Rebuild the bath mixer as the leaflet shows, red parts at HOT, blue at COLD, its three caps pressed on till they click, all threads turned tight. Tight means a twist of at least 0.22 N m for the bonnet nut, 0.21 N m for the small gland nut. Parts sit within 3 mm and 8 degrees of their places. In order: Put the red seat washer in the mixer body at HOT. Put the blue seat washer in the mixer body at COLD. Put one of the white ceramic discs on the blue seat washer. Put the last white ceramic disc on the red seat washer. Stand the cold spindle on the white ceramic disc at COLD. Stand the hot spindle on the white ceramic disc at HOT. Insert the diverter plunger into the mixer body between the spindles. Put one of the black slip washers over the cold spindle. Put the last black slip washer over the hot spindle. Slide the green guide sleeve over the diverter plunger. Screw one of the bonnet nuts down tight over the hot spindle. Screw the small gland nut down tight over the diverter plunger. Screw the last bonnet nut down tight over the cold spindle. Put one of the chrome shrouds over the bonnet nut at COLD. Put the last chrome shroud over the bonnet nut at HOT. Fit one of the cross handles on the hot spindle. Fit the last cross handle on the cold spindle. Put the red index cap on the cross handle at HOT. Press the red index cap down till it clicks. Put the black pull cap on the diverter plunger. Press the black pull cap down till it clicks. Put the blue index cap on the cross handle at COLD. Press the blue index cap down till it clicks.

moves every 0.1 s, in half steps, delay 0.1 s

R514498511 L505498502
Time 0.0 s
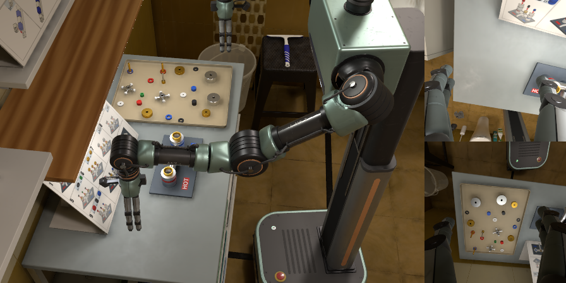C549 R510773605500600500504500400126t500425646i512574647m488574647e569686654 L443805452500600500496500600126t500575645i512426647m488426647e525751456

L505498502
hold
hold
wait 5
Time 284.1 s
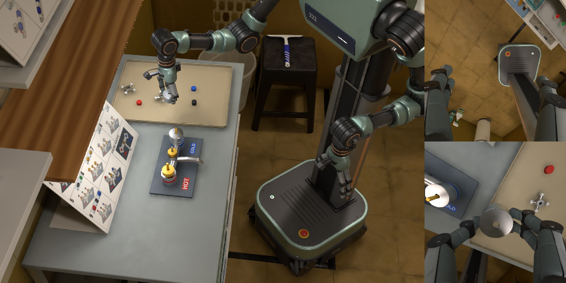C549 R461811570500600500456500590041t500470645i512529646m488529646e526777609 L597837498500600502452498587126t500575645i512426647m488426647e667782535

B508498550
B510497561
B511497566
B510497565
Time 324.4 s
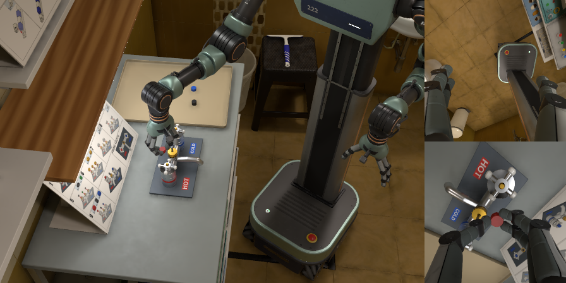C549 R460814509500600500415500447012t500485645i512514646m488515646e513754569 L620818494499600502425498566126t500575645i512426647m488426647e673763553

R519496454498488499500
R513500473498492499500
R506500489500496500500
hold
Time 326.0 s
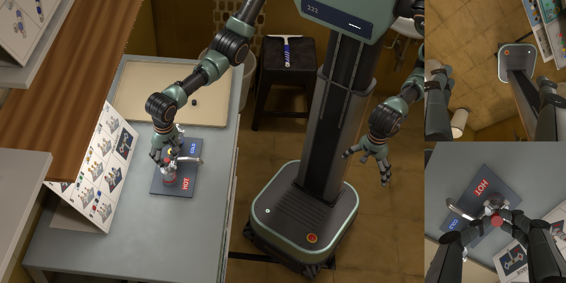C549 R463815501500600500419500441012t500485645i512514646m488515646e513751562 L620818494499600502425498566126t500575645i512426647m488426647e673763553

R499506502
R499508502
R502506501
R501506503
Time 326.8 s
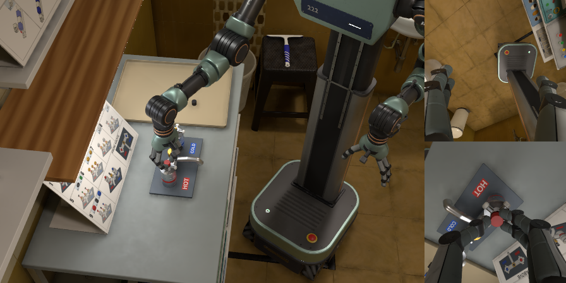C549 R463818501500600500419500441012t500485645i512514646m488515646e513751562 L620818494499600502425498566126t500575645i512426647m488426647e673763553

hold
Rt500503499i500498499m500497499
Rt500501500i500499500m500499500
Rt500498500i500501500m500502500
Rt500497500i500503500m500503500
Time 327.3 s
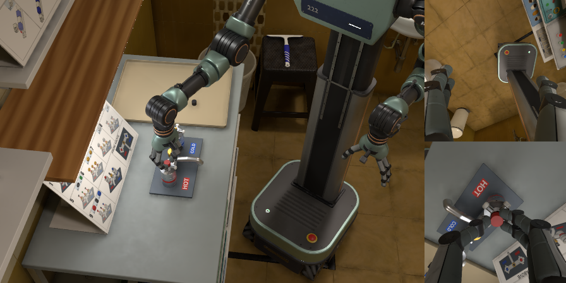C549 R463818501500600500419500441013t500485645i512514646m488515646e513751562 L620818494499600502425498566126t500575645i512426647m488426647e673763553

Rt500497500i500503500m500503500
hold
Ri500502500m500501500
Rt500499500
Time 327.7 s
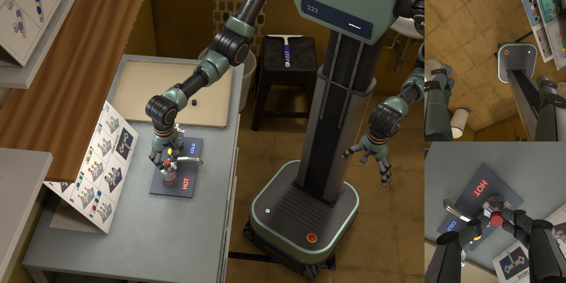C549 R463818501500600500419500441020t500481646i512518647m488519647e513751562 L620818494499600502425498566126t500575645i512426647m488426647e673763553

R502496501t500499500
R502494501t500499500i500501500
R502490501
R501486503
R501484503
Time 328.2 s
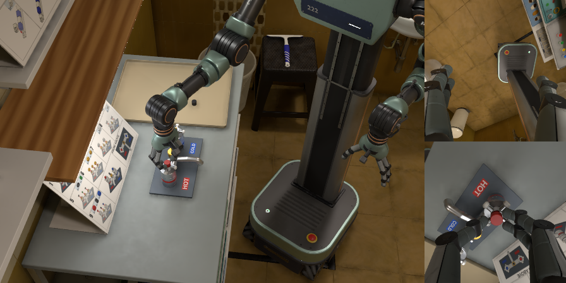C549 R463817501500600500419500441021t500480646i512519647m488519647e513751562 L620818494499600502425498566126t500575645i512426647m488426647e673763553

R501486503
R501490503
hold
hold
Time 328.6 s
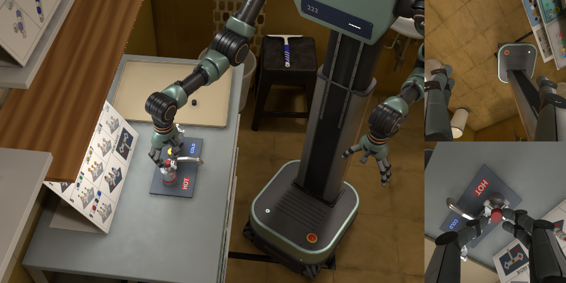C549 R463814501500600500419500441021t500480646i512519647m488519647e513751563 L620818494499600502425498566126t500575645i512426647m488426647e673763553

hold
Rt500505500i500495500m500495500
hold
Rt500505500i500495500m500495500
Rt500505500i500495500m500495500
Rt500505500i500495500m500495500
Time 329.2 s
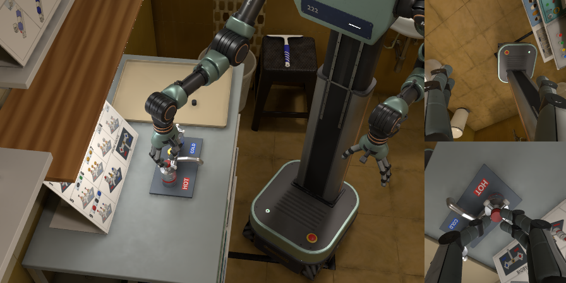C549 R463814501500600500419500441013t500485646i512515647m488514647e513751563 L620818494499600502425498566126t500575645i512426647m488426647e673763553

Rt500505500i500495500m500495500
Rt500505500i500495500m500495500
Rt500505500i500495500m500495500
Rt500502500i500497500m500498500
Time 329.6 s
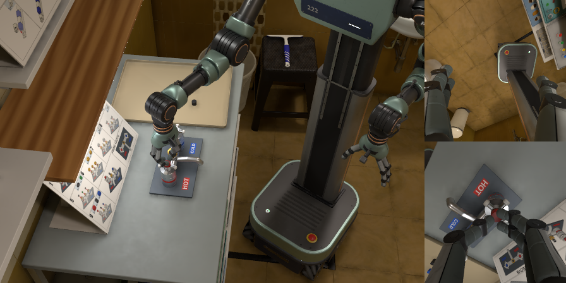C549 R463814501500600500419500441000t500491646i512508647m488508647e513751563 L620818494499600502425498566126t500575645i512426647m488426647e673763553

Rt500506497i500495498m500495498
R501500503t500514493i500489495m500489495
Rt500521488i500483492m500483492
R501502503t500518490i500486493
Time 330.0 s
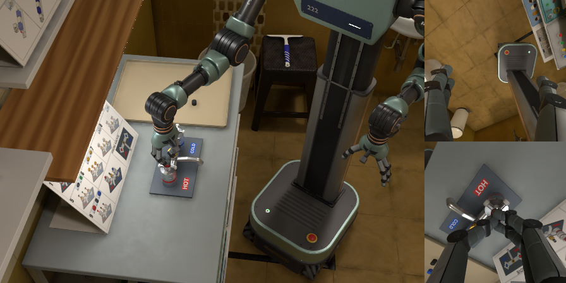C549 R463815501500600500419500441000t500497644i512504645m488504645e513751563 L620818494499600502425498566126t500575645i512426647m488426647e673763553

R502504501t500511494i500491496m500491496
R502508501t500504498i500497499m500497499
R501510503t500498501i500502501m500501501
R501514503t500502499i500499500m500499500
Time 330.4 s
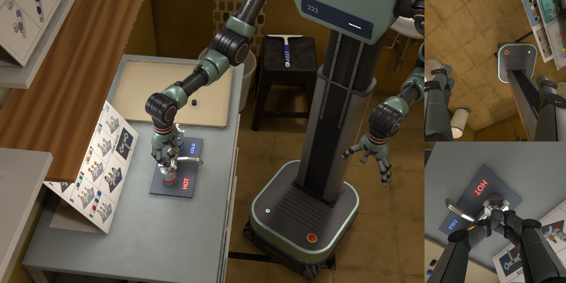C549 R463815501500600500419500441000t500497644i512503645m488502645e513751562 L620818494499600502425498566126t500575645i512426647m488426647e673763553

R501518503500500500500t500512494i500492496m500492496
R501522503t500520488i500485492m500485492
R501524503
R501528503
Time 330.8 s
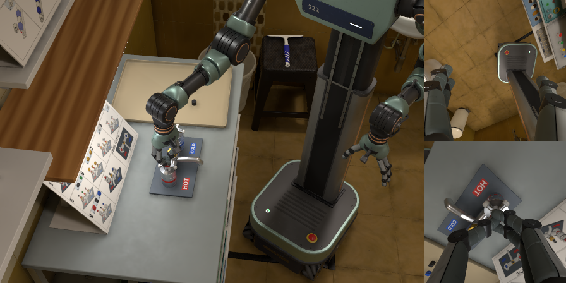C549 R463816501499600500419499441000t500499643i512502644m488502644e513751562 L620818494499600502425498566126t500575645i512426647m488426647e673763552

R503532503
R503534503
hold
hold
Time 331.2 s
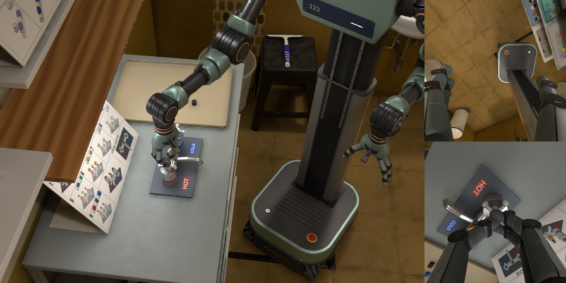C549 R463816501499600499419498441000t500499642i512501644m488501644e513750562 L621818494499600502425498566126t500575645i512426647m488426647e673763552

R503510503t500517490
R503490505t500509495i500494497m500494497
R502474507t500494500i500506500m500506500 L496498499
R504462514t500483503i500515502m500515502
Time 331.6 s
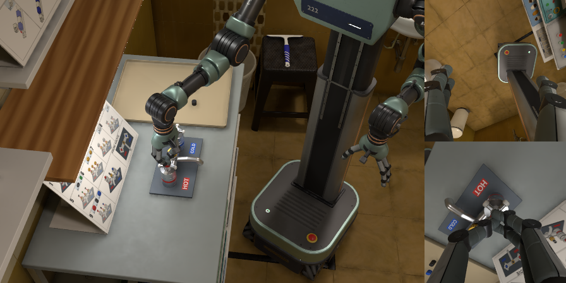C549 R462815501500600500419500441000t500499643i512502645m488502645e513751562 L620819493499600502425498566126t500575645i512426647m488426647e673763552

R514466540t500483503i500515502m500515502
R518476567500498500500
R519492590500496500500
R518504600500496500500
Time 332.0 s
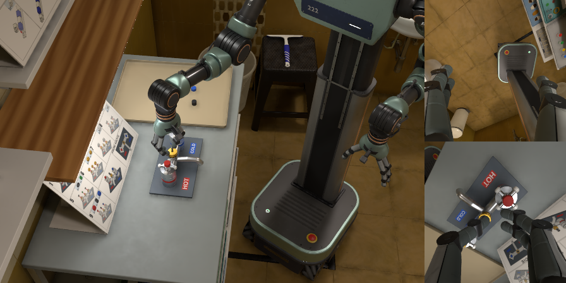C549 R466809514499600500420499440019t500481645i512518646m488517647e516759575 L620818494499600502425498566126t500575645i512426647m488426647e673763553

R521514605500496500500
R521516603501496498500
R523520604501496498500
R522520602500496500500
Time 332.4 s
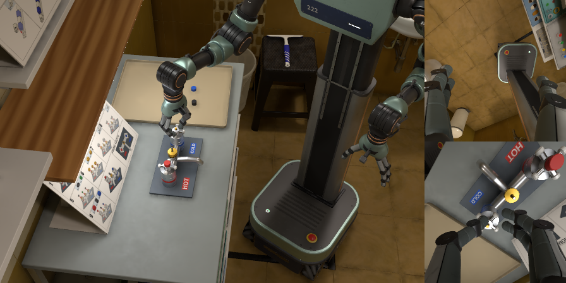C549 R469812533500600500422500438020t500481646i512518647m488518647e519765592 L620818494499600502425498566126t500575645i512426647m488426647e673763553

R521524603500496500500
R522524602500496500500
R521526599501496498500
R521528599501496498500
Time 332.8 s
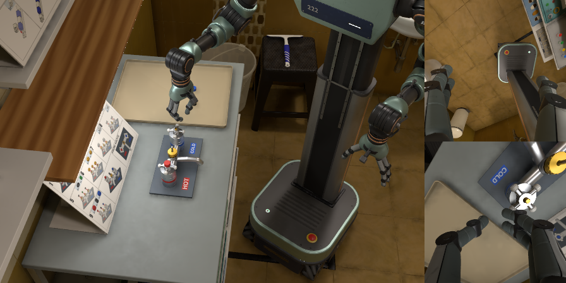C549 R474818558500600500424500435020t500481646i512518647m488518647e519762625 L620818494499600502425498566126t500575645i512426647m488426647e673763552

R521530599500496500500
R523532600500496500500
R523536600500496500500
R522538595500496500500
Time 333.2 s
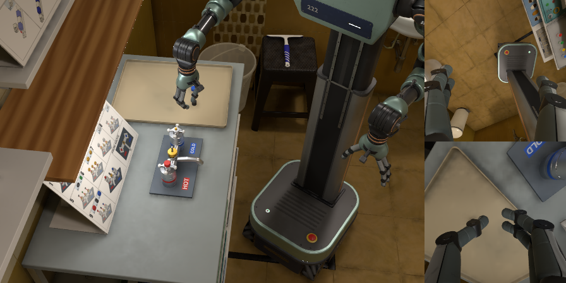C549 R478824577500600500426500433020t500481646i512518647m488518647e517753643 L620818494499600502425498566126t500575645i512426647m488426647e673763552

R517538583500496500500
R513536563500496500500
R510532541
R505526523500498500500
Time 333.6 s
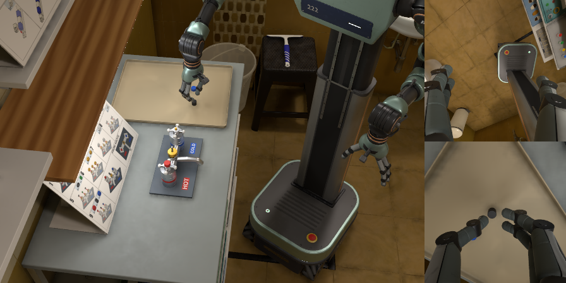C549 R482833594500600500428500431020t500481646i512518647m488518647e516741656 L620818494499600502425498566126t500575645i512426647m488426647e673763552

R502512507
R501504503
hold
hold
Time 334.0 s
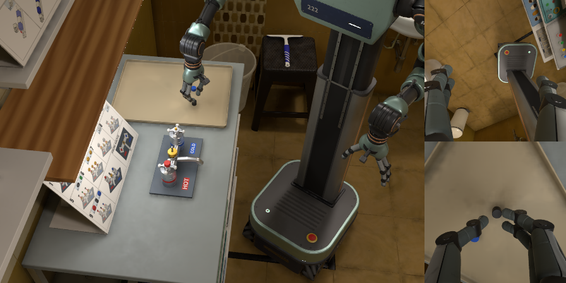C549 R482836595500600499428499431020t500481646i512518647m488518647e517741657 L620818494499600502425498566126t500575645i512426647m488426647e673763552

hold
hold
R503498497
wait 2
R501498498
hold
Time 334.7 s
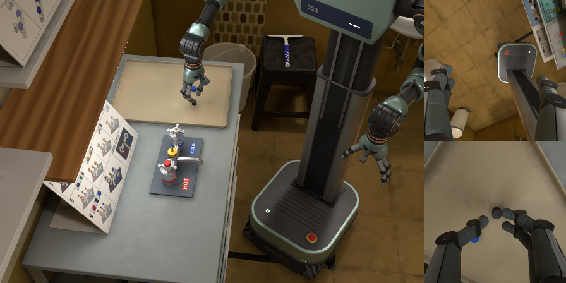C549 R482836595500600500428499431020t500481646i512518647m488518647e518741657 L620818494499600502425498566126t500575645i512426647m488426647e673763552

hold
R502510501
R502522501
R500526500
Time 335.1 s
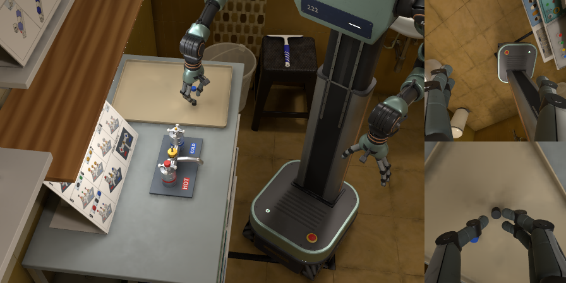C549 R482837595500600500428500430020t500481646i512518647m488518647e518742656 L620818494499600502425498566126t500575645i512426647m488426647e673763552

R500526500
R500518500
R502510501
hold
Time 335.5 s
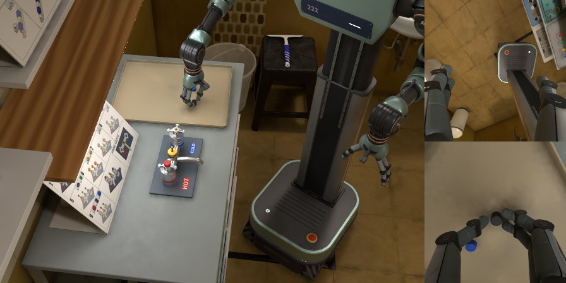C549 R482842595500600499428500431020t500481646i512518647m488518647e522747653 L620818494499600502425498566126t500575645i512426647m488426647e673763552

R503500499
hold
hold
R500498500t500505500i500496500m500496500
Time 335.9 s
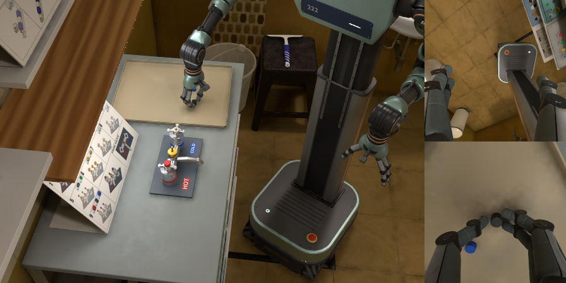C549 R482843595500600500428500431020t500481646i512518647m488518647e523748653 L620818494499600502425498566126t500575645i512426647m488426647e673763552

R499498502i500495500m500495500
Rt500505500i500495500m500495500
Rt500505500i500495500m500495500
Rt500501500i500495500m500499500
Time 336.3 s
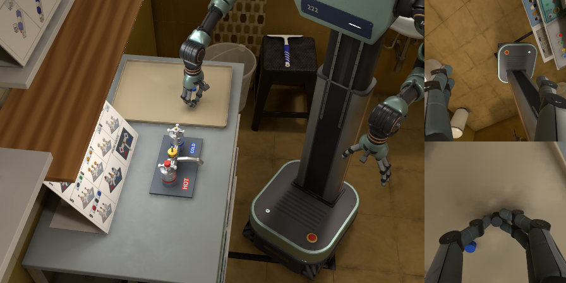C549 R482843595500600499428499431012t500485646i512514647m488514647e522748653 L620818494499600502425498566126t500575645i512426647m488426647e673763552

Rt500503499i500498499m500498499
R502500501t500507497i500496498m500495498
Rt500510496i500495497m500493497
Rt500507497i500496498m500494498
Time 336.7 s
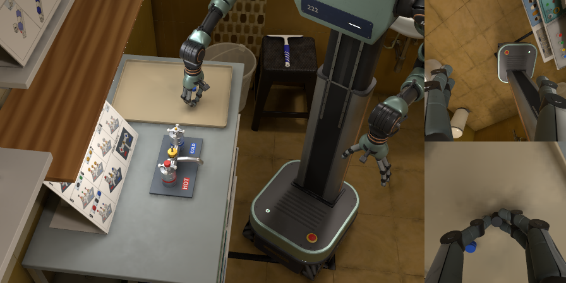C549 R482843595500600500428500431010t500486646i512513647m488514647e522748653 L620818494499600502425498566126t500575645i512426647m488426647e673763552

Rt500507497i500495498m500494498
R503494499
R503486499t500507497i500494498
R501474492
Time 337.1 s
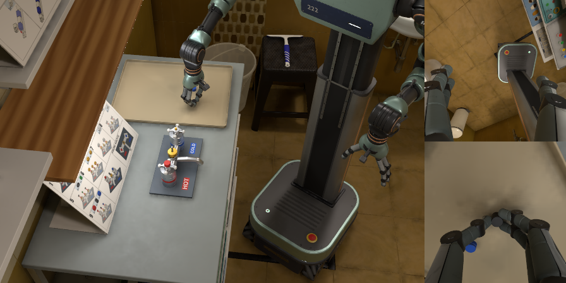C549 R482842595500600499428499431009t500487645i512513646m488513647e522747653 L620818494499600502425498566126t500575645i512426647m488426647e673763552

R496460480m500493498
R491452455t500508497
R485448428
R482446412502504501500m500493497
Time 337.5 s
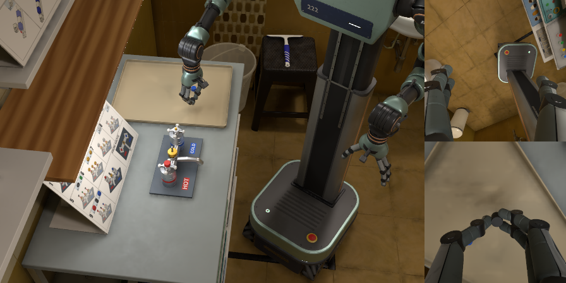C549 R480834588500600499428499431009t500487645i512513646m488513647e519746653 L620818494499600502425498566126t500575645i512426647m488426647e673763552

R482448406502506501500
R482452404500506500500i500493498m500492497
R482454406500504500500t500509497
R481456403500504500500
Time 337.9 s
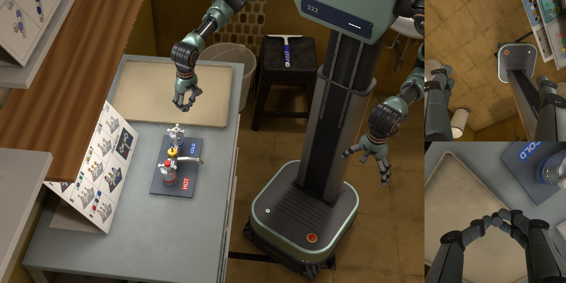C549 R476823568500600500425500433009t500487645i512513646m488513647e518757638 L620818494499600502425498566126t500575645i512426647m488426647e673763553

R480460405500504500500
R480462405500506500500t500509496
R481464403500506500500i500493497
R482468400499506502500t500510496m500492497
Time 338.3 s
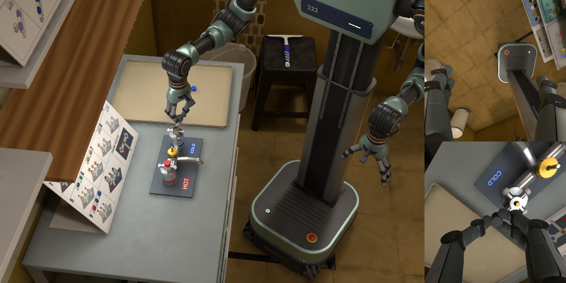C549 R471814547500600500423500436009t500487646i512513647m488513647e518765613 L620818494499600502425498566126t500575645i512426647m488426647e673763553

R480474399499504502500
R481490408500504500500
R485508424500506500500
R491520449
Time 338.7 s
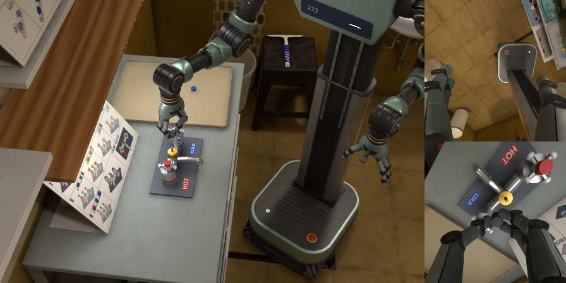C549 R467811526501600500421501439009t500487645i512512646m488513647e517764588 L620818494499600502425498566126t500575645i512426647m488426647e673763553

R496526473497504501500
R498522493
hold
hold
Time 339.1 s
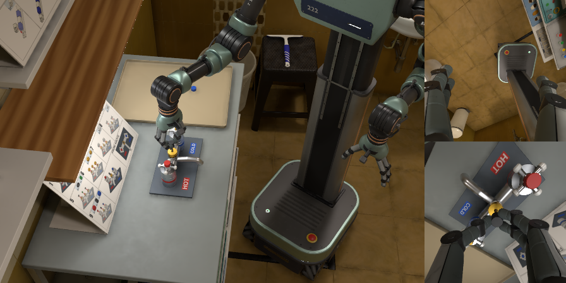C549 R465816520500600500419500441008t500487645i512512646m488513647e517762581 L620818494499600502425498566126t500575645i512426647m488426647e673763553

hold
hold
hold
hold
R503498505
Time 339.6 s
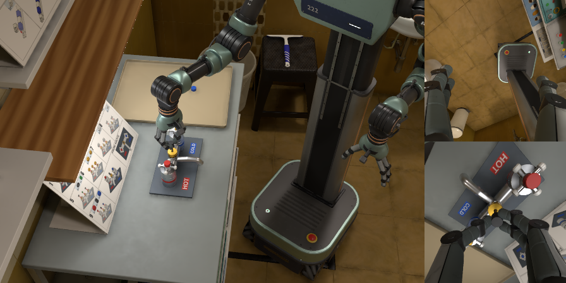C549 R465816520500600500419500441008t500487645i512512646m488513647e517762581 L620818494499600502425498566126t500575645i512426647m488426647e673763553

hold
hold
hold
R501502503
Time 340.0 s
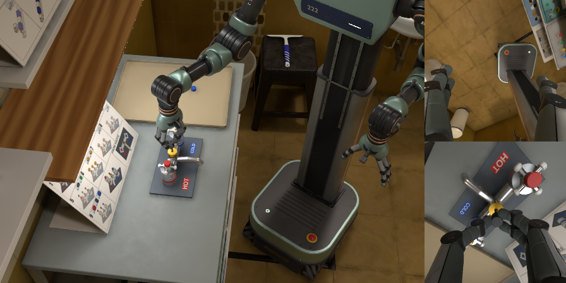C549 R465816521500600500419500441008t500487645i512512646m488513647e517762581 L620818494499600502425498566126t500575645i512426647m488426647e673763553

R501504503
R503508503
R504508501
R502508501
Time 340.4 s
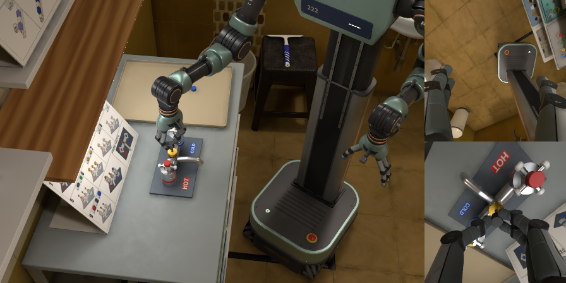C549 R466818521500600500419500441008t500487645i512512646m488513647e517762581 L620818494499600502425498566126t500575645i512426647m488426647e673763553

hold
R501502503
hold
R501498503
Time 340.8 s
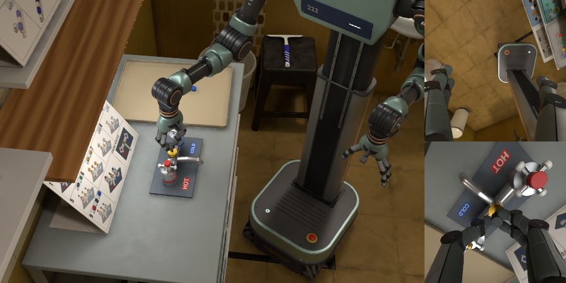C549 R466819521500600500419500441008t500487645i512512646m488513647e517762581 L620818494499600502425498566126t500575645i512426647m488426647e673763553

hold
R502498501
R502502501
R501508503
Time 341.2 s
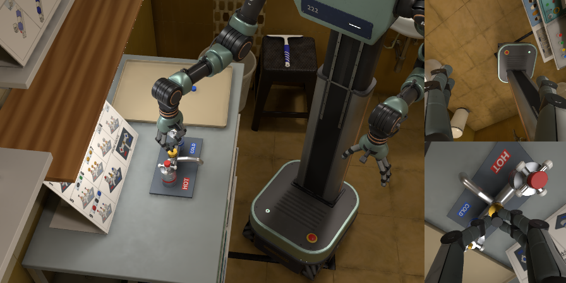C549 R466819521500600500419500441008t500487645i512512646m488513647e517762581 L620818494499600502425498566126t500575645i512426647m488426647e673763553

R501508503
hold
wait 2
Rt500505498i500497499m500496499
Rt500499500i500499500m500499500
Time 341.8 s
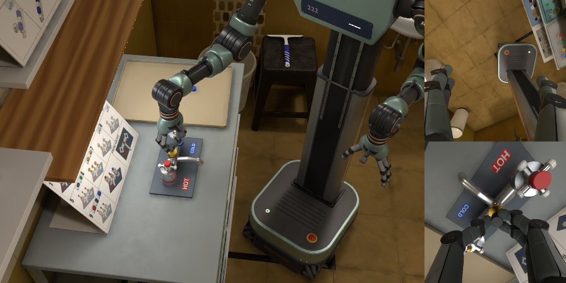C549 R466820521500600500419500441008t500487645i512512646m488513647e518762581 L620818494499600502425498566126t500575645i512426647m488426647e673763553

Rt500498500i500501500m500501500
Rt500497500i500503500m500503500
R501500503t500497500i500504500m500504500
Rt500497500i500504500m500504500
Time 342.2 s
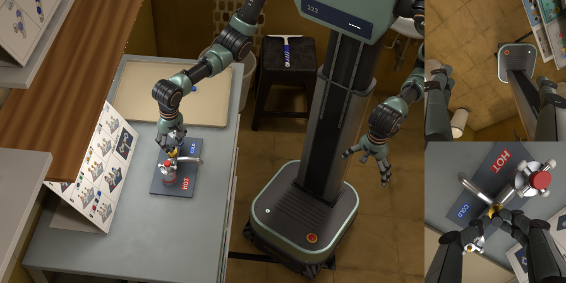C549 R466820521500600500419500441015t500484646i512515646m488516647e518762581 L620818494499600502425498566126t500575645i512426647m488426647e673763553

hold
Ri500501500
R502496501t500499500
R502494501
R502488501
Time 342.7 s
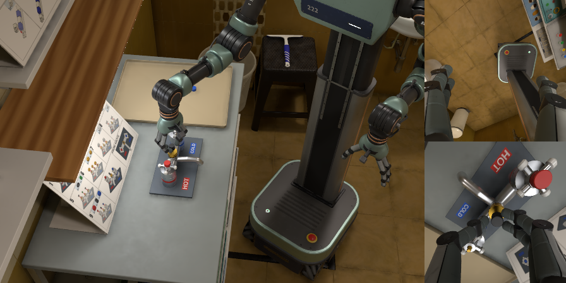C549 R466820521500600500419500441019t500482646i512517647m488518647e518762581 L620818494499600502425498566126t500575645i512426647m488426647e673763553

R502482501i500501500
R500480500
R502484501
R502488501
